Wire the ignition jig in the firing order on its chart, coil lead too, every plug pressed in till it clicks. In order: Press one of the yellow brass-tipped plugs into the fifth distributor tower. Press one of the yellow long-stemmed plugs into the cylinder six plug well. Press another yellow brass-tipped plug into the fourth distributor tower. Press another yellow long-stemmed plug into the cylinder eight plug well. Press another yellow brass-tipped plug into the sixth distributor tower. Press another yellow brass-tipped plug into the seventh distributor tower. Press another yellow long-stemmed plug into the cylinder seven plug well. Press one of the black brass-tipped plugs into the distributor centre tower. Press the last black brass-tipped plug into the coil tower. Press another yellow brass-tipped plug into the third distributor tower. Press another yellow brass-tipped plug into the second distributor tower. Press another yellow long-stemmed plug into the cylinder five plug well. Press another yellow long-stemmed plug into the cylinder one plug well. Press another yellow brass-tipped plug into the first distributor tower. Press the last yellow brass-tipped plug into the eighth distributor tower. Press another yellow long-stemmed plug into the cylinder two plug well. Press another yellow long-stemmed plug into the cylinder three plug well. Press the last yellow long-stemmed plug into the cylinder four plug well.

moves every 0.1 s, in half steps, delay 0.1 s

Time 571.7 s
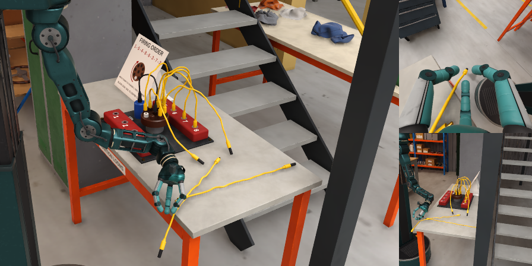C531 R490766575495567426411530534030t500477652i520512653m480511652e418708608

R486498477522496490500
R478502473527494487500
R472512472531494486500
R469522475533492485500
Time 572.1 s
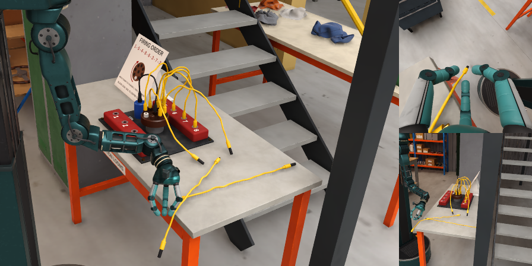C531 R487766571502579439412531536030t500477652i520512653m480511652e408710604

R475536482531492486500
R484548488529494486500
R499556496522496490500
R506558500515498494500
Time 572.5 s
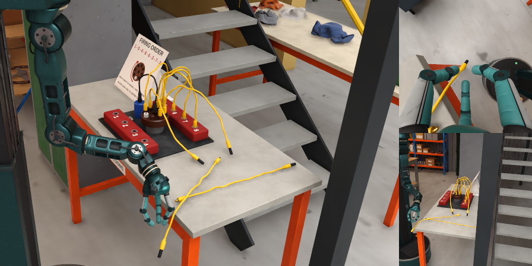C531 R483775568513590458413531539030t500477652i520512653m480511652e397711602

R509546502510500497500
R506532500
R504518499502500501500
R501510498
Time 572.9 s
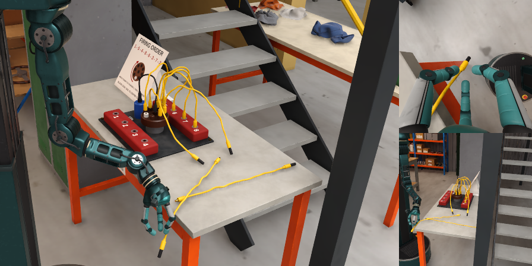C531 R484783568514592463414530541030t500477652i520512653m480511652e399711602

hold
hold
hold
R501512496
R503526489502500499500
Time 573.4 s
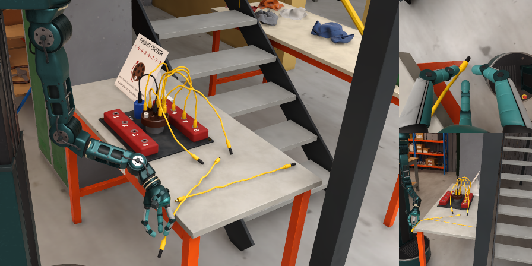C531 R484784568514592464414529541030t500477652i520512653m480511652e400711602

R504536484504500499500
R507538486
R510532491
R512522497
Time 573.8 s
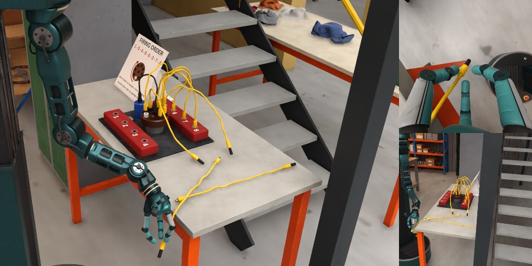C531 R485791565514593465414529541030t500477652i520512653m480511652e405710601

R510514499
R506510500
R504506501
hold
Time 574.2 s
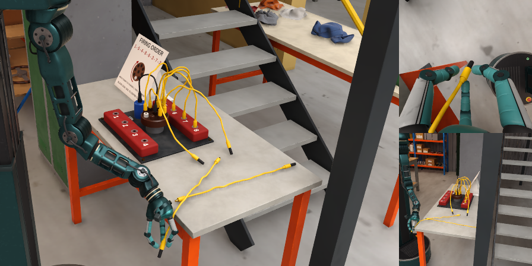C531 R487794565514593465414529541030t500477652i520512653m480511652e409710601

R500502500
hold
Rt500505500i495497500m504498500
hold
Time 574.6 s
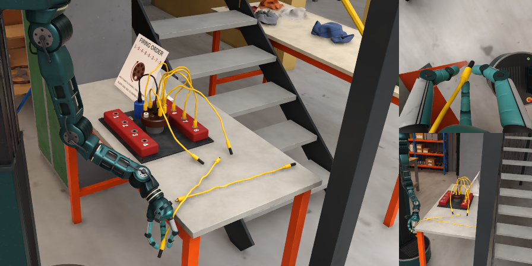C531 R488795565514593465414529541029t500477652i520512653m480511652e410710600

Rt500505500i495497500m504498500
Rt500505500i495497499m504498500
Rt500505500i496497499m504498500
Rt500501500i498499500m501500500
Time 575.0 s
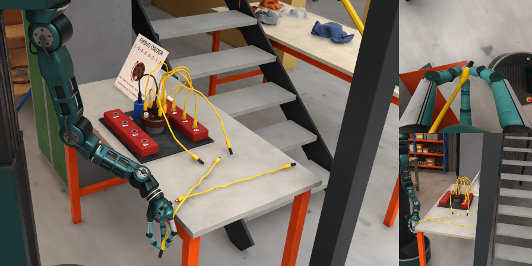C531 R488795565514593465414529541016t500484653i514508653m485509653e410710600

Rt500506497i491495496m508495496
Rt500512493i483490490m516491490
Rt500515492i481489487m519489488
hold
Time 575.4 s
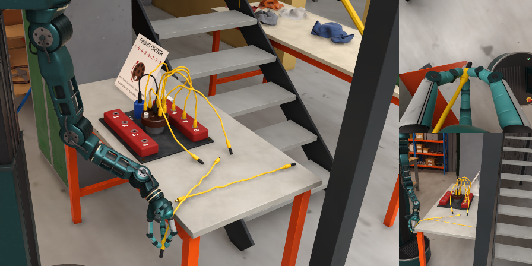C531 R488795565514593465414529541011t500486651i511507652m487507652e410710600

Rt500514492i481489487m519489488
hold
hold
R492482494496504499500
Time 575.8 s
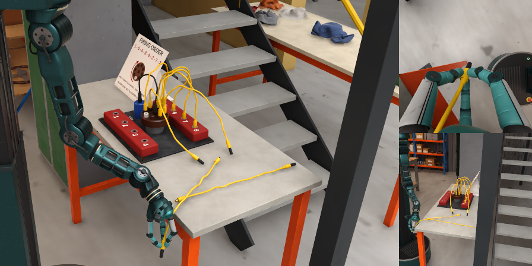C531 R488795565514593465414529541011t500487651i511506651m487507651e410710600

R482462486491508498500t500521487i473485479m527484479
R470438479489510497500t500523486i471483477m530483477
R462422473488512495500i471483476m530482476
R457412470488514495500
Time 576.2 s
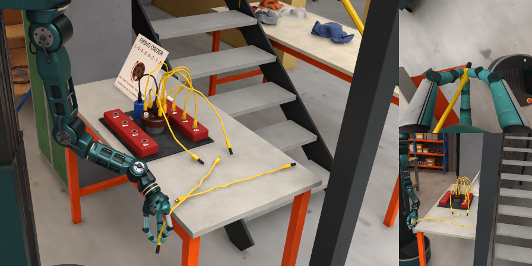C531 R483786561514590459417533544010t500487651i511506651m487507651e403710601

R459408471491514496500
R464406472493512496500
R466406472493512496500
R464406472493512498500
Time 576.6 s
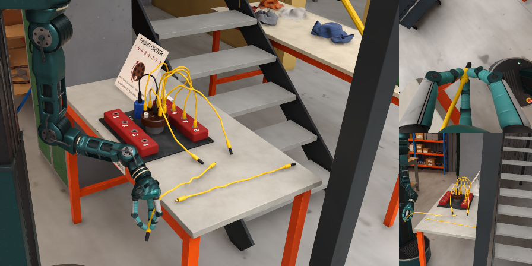C531 R475767556513587453422539549010t500487651i511506651m488507651e391711603

R464406472493512498500
R464408472494510500500
R463408470492512500500
R461408471490514503500
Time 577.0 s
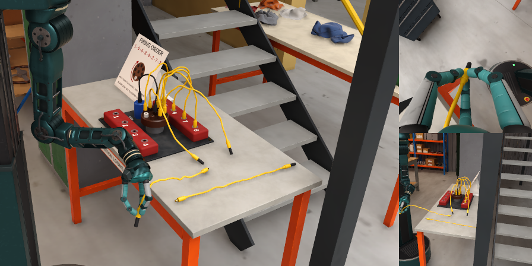C531 R467747550511585448427542553010t500487651i511506651m488507651e385710605

R459410471489514505500
R454412473490516509500
R449416478490520511500
R447420495495524514500
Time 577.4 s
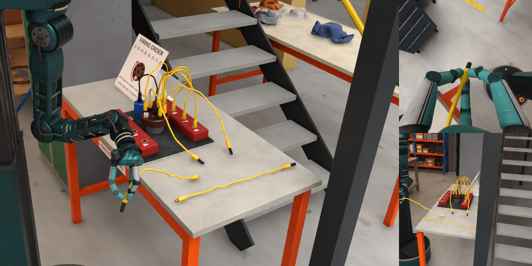C531 R458728544502581442431543558010t500487651i511506651m488507651e385710606

R450426515500524515500
R465448546507518511500
R482472573514510507500
R499496591518500504500
